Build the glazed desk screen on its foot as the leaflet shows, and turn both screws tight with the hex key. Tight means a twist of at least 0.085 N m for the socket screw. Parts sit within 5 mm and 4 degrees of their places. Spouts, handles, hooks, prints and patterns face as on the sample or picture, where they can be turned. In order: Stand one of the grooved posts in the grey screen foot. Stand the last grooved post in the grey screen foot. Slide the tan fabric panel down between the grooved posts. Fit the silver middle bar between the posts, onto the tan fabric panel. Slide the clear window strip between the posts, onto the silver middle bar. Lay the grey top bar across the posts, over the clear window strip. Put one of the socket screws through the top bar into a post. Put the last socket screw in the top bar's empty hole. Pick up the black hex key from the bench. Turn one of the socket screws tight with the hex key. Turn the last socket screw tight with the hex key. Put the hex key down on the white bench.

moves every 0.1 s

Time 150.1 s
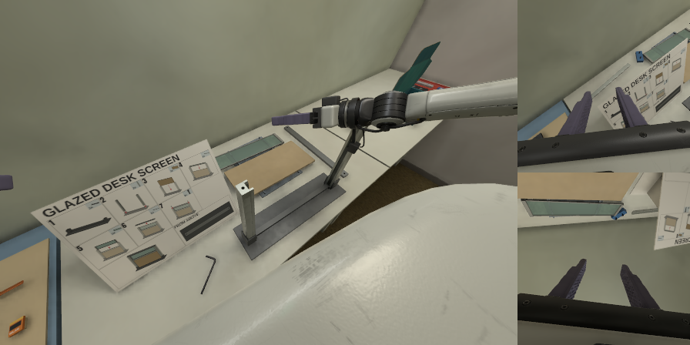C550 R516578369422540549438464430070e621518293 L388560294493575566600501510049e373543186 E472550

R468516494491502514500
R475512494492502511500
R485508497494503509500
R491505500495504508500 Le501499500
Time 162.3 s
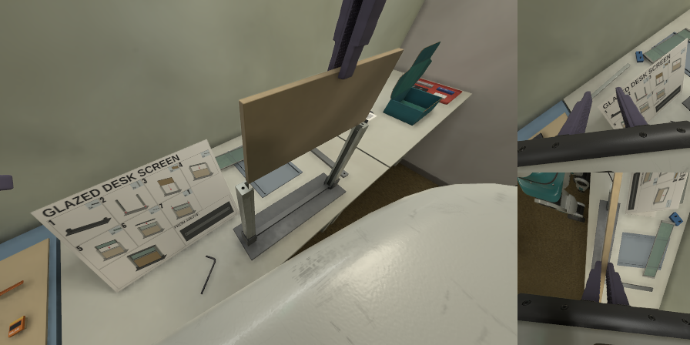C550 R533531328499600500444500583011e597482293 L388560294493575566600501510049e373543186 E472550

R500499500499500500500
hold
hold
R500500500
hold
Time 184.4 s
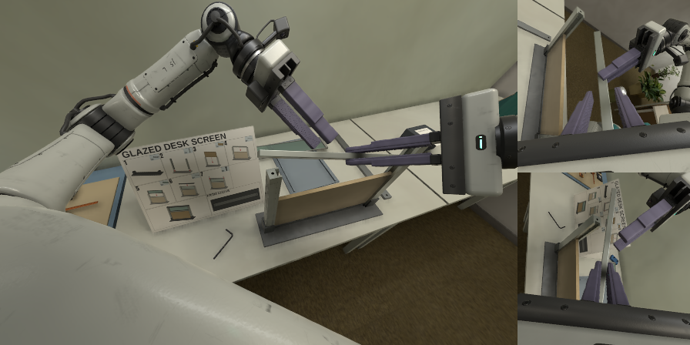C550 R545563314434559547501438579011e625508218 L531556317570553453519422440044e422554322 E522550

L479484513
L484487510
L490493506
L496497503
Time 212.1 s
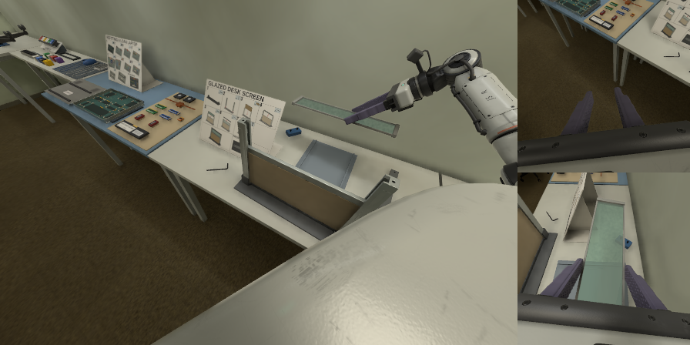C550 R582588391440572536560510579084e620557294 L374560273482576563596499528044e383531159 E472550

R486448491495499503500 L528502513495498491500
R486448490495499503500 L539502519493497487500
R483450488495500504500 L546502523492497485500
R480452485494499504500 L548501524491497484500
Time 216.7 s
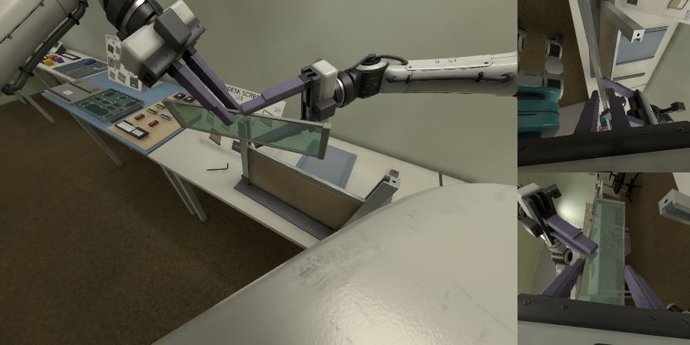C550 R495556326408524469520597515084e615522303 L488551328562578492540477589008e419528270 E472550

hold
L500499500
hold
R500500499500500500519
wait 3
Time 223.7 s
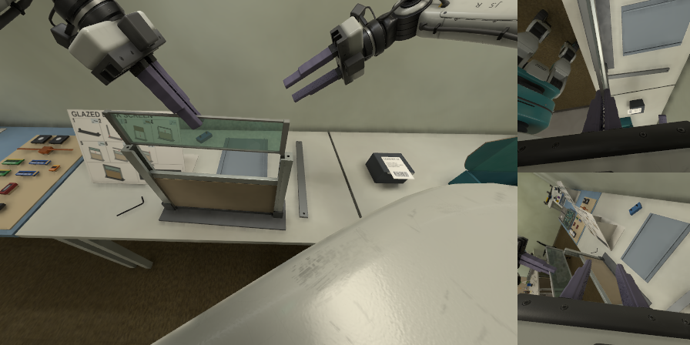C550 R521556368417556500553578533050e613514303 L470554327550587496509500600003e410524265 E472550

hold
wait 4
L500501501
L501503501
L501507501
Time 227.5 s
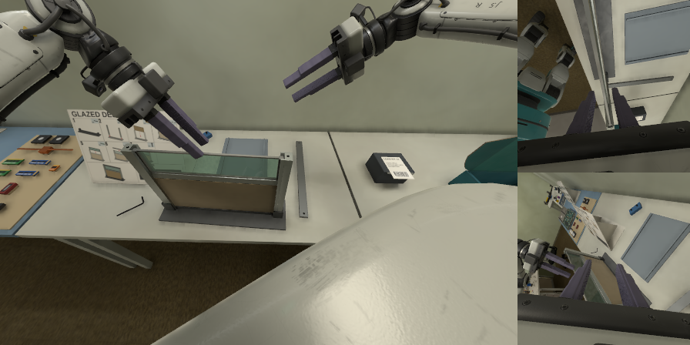C550 R521556368417556500553578533050e613514303 L466570328550586497508500600034e405534263 E472550

L490472501
L492475500
L494482500
L496489501
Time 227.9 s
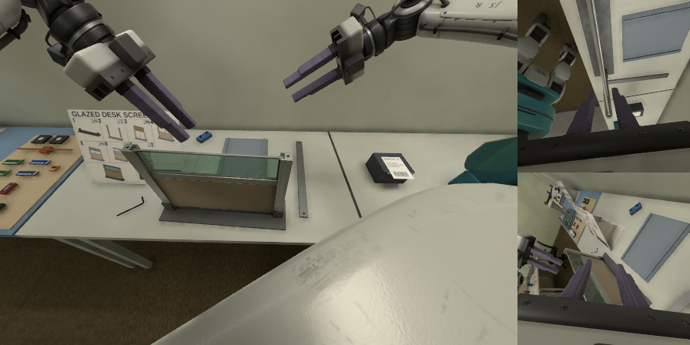C550 R521556368417556500553578533050e613514303 L462559328550586497508499600034e406527264 E472550

L498495500
hold
L500500500
hold
B500500501
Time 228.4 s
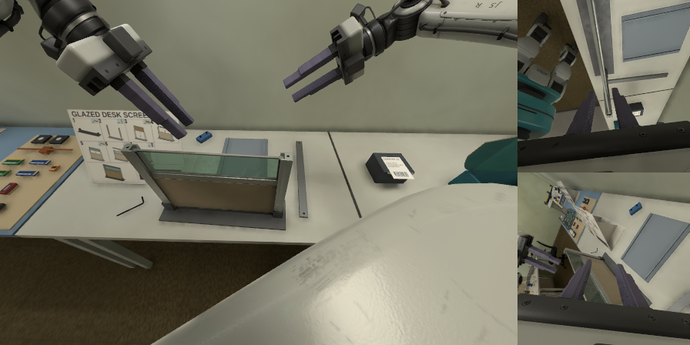C550 R521556368417556500553578533050e613514303 L462558328550586496508500600034e407526264 E472550

B496500509
B490500525
R499499499 L499499499 B484499541
L498499498 B479499554
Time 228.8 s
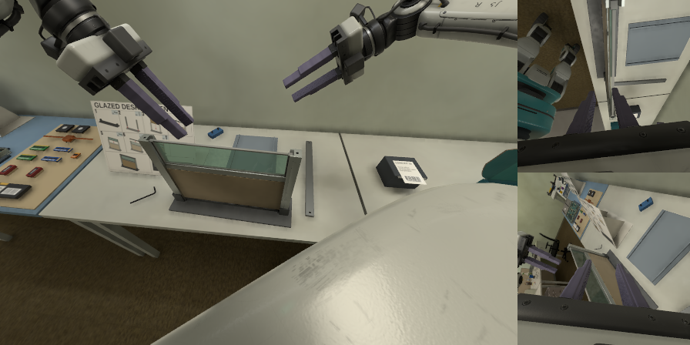C550 R520556368417556500553578533050e614514302 L462558328550586496508500600034e407526267 E472550

R499500499 B476499562
R499500499 B474499564
B475499562
B479499554
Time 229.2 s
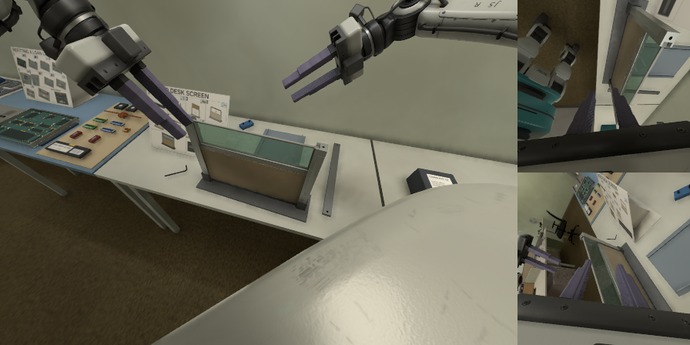C550 R520556368417557500553578533050e613514303 L461558328550586497508499600034e406527264 E472550

B484499542
R501501502 B490499526
B496499510
R502500501 L502500501
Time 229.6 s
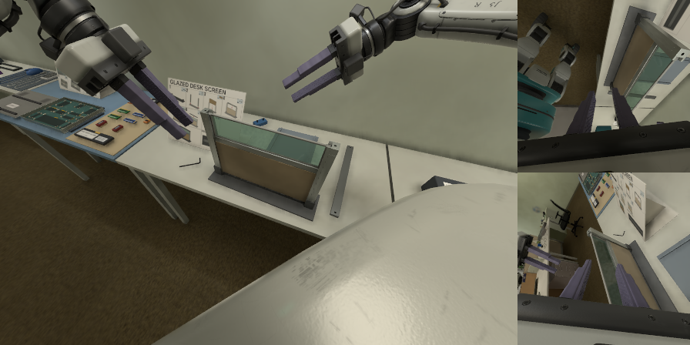C550 R520556368418557500553578533050e613514303 L462558328551586497508499600034e406527264 E472550

hold
hold
hold
hold
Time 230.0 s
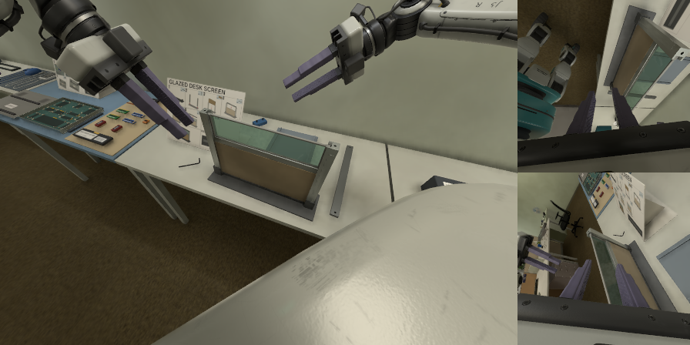C550 R521556368417556500553578533050e613514303 L462558328550586496508500600034e407526264 E472550

hold
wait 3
R507497500500501499503 L494501497502500502500
R516494499500503497500 L486501493504500504500
R527492497500506495500 L475501488507500506500
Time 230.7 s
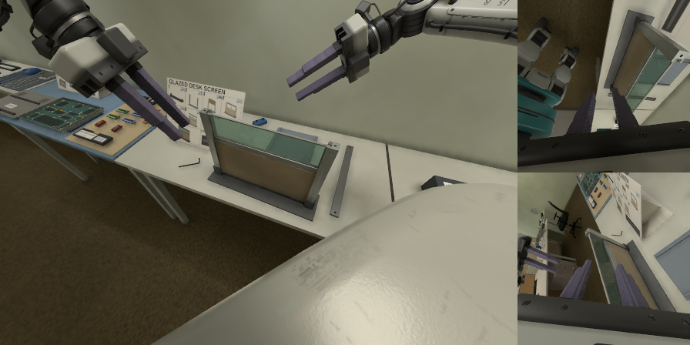C550 R523556368418557501555577532050e615514301 L460558327548587498508498600034e403526261 E472550

R536494497500509492500 L466502485510500508500
R539502499500510490500 L460503482512499509500
R538513501500511488500 L457503480513499510500
R531528505500512487500 L455503479513500511500
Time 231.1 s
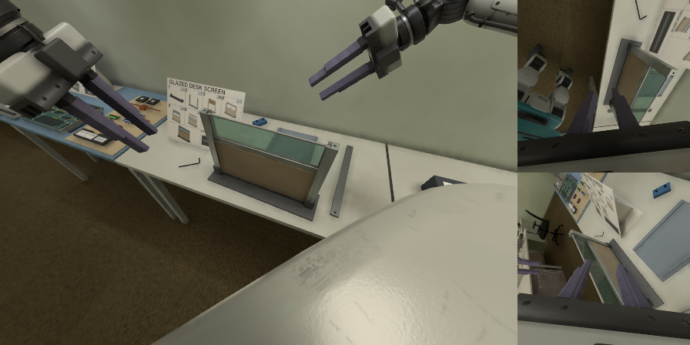C550 R540556368428568514570568523053e622519292 L442559319535592516508480598034e388527246 E472550

R524539508501513487500 L455502479513500512500
R518547510501513488500 L455502480513500511500
R514550510501512488500 L456502479513500511500
R514551508501512487500 L456502479512500511500
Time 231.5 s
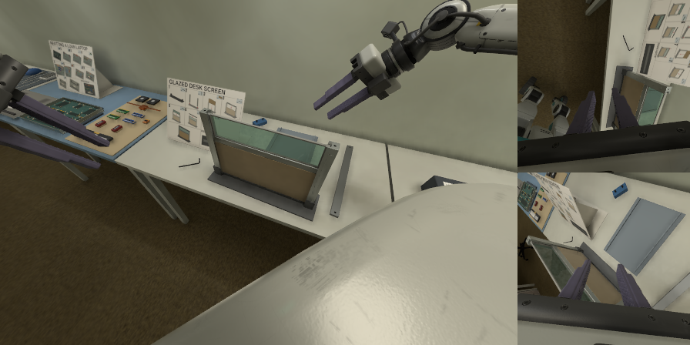C550 R548576372446580527584554509053e622513289 L422560310519591536513461591034e376530226 E472550

R516550506502513487500e486476507 L455501480512500511500
R520548503502513487500e481472510 L455500480513500511500
R524546500502512487500 L456501479513499511500
R528542497503512487500 L458501480512499511500
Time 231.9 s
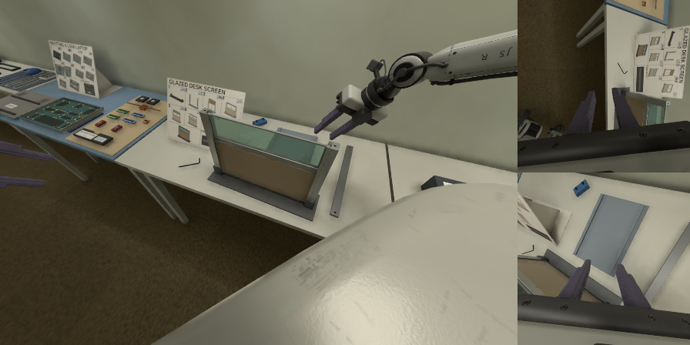C550 R556595373466587536592538494053e614502293 L404560302505585552519448583034e372534201 E472550

R530538495503513488500 L462500482511500510500
R524527495502510491500 L474500488508500506500
R514518494500506494500e463484518 L487500494504500503500
R513514495500505495500e502507505 L494500497501500502500
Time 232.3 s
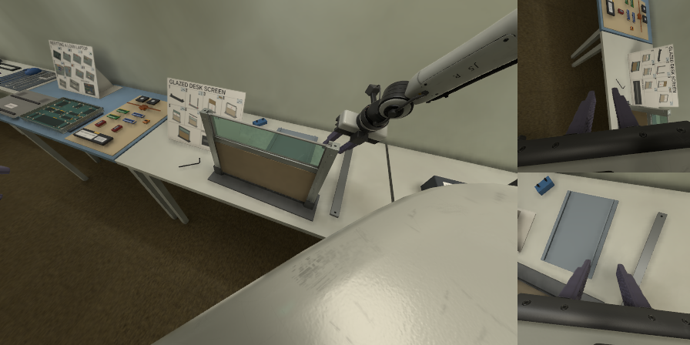C550 R568610371488590542595522480053e594488303 L390560295495576564526439575034e373536185 E472550

R515513497501505496500e524519497 L496499498501500501500
R515512498502506496500e526521497 L496499498502500501500
R521518495502508493500 L496500498
R530526492502510489500
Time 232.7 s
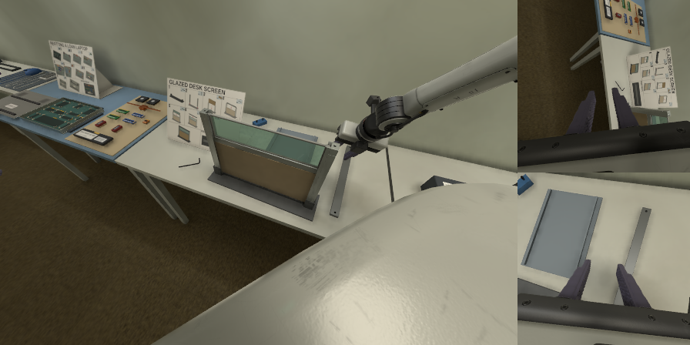C550 R575618369499590544595515471053e604498302 L388560294494575566527438573034e374536182 E472550

R534531491502511489500
R532532493502511490500e516538506
R524531497502508492500e511537507
R515529502501504495500
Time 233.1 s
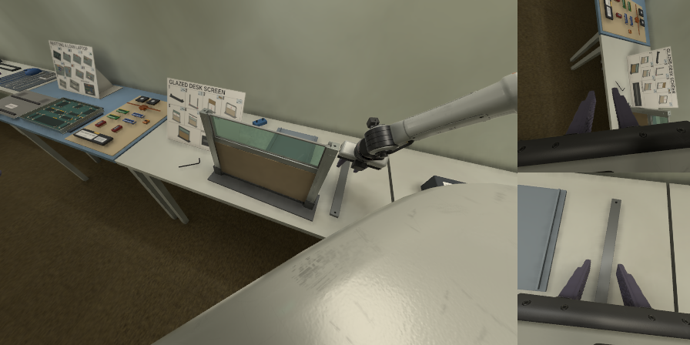C550 R588631366519587545590502457053e612515304 L388560294494575566527438573034e374536182 E472550

R509523505
R505516504
R502508503
R500502501
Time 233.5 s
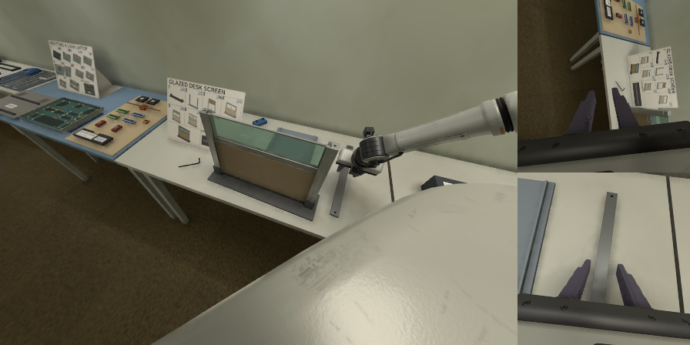C550 R591639367522587545590501456053e615524304 L388560294494575566527438573034e373536182 E472550

hold
hold
R499503501500501500500
R499506501
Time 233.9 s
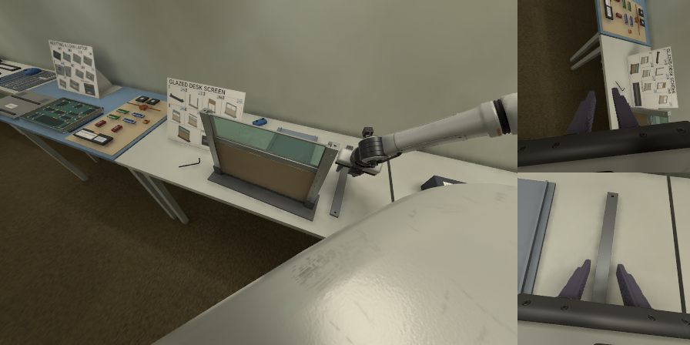C550 R591640368522587545590501455053e615525305 L388560294494575566527438573034e374536182 E472550

R500510502
R500511504
R501511504500501500500
R501510504
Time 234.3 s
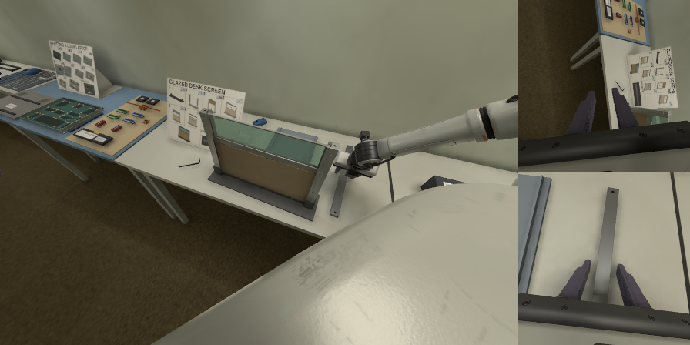C550 R591644369523587545589500454053e614529306 L388560294494575566527438574034e373536182 E472550

R500507502
R500503501
R500501501
hold
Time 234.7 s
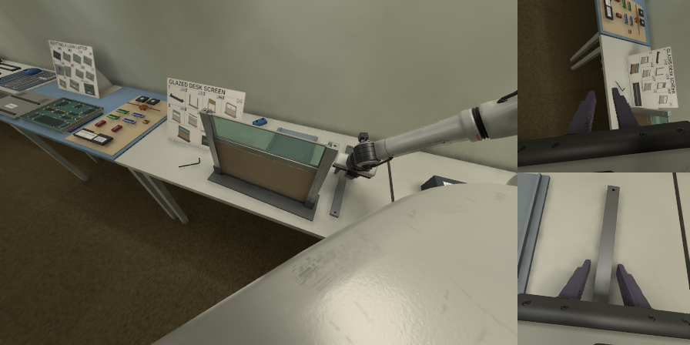C550 R591646370522587545589501454053e613530308 L388560294494575566527438573034e373536182 E472550

hold
R500500500500500500460
R500500499500500500460
R500500500500500500460
R500500500
R500500500500500500460
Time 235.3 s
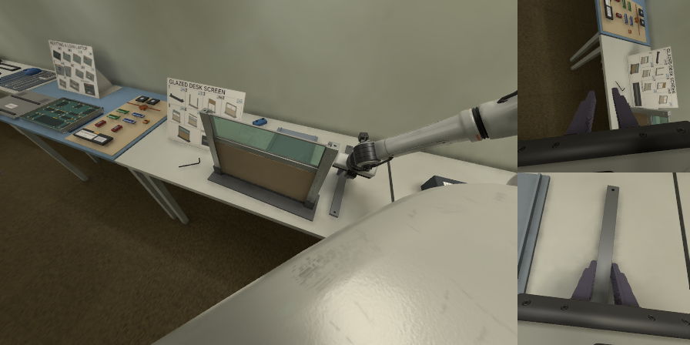C550 R591646370522587545589501454029e613530308 L388560294494575566527438574034e373536182 E472550

R500500500500500500470
hold
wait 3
R500494500
R500487500
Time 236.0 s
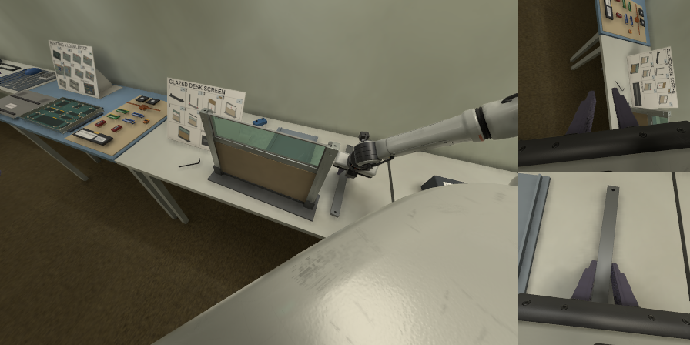C550 R591644370522587545589501454029e614530307 L388560294494575566527438574034e373536182 E472550

R499478500e507490490
R500471499e502478493
R499467499e496468496
R499466498e492463497
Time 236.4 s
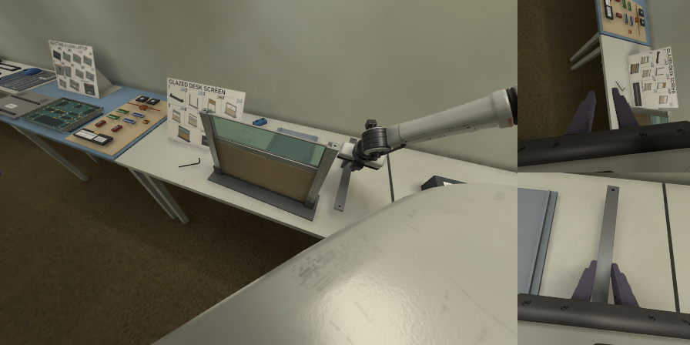C550 R591632369522587545589501455029e615521304 L388560294494575566527438574034e373536182 E472550

R500471498e492469497
R500481499e494479497
R500491500
hold
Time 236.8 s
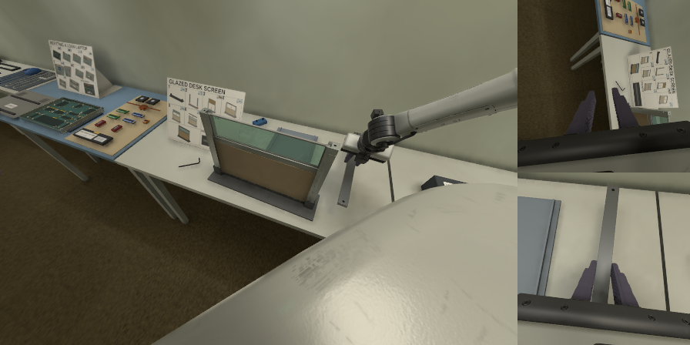C550 R591625369522587545589501454029e612511302 L388560294494575566527438574034e373536182 E472550

hold
R497493503501497500500
R492486508501494499500
R486476513500489499500e489479500
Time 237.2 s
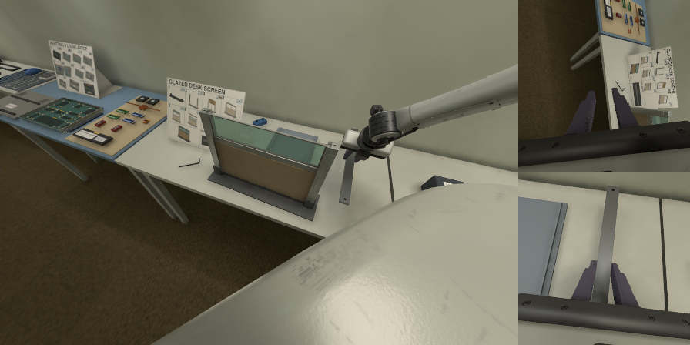C550 R588621371520586547592500461029e611509302 L388560294493575566527438574034e373536182 E472550

R482469517500485499500e484470498
R478464518501483499500e482468496
R476464516501482499500e481469495
R474464514501481499500e479470494
